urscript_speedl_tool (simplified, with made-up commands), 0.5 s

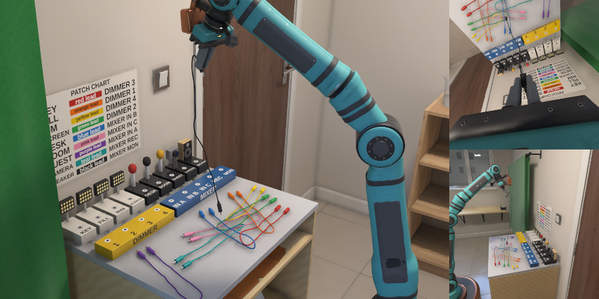R -56 393 1437, -29 91 28, -69 0 -72, 12. Camera 949, 1 41 91, 100 -2 0

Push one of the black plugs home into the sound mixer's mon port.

speedl(in_tool([0.000, 0.000, -0.001, 0.00, 0.00, 0.00]), a=5)
rq_move(255)
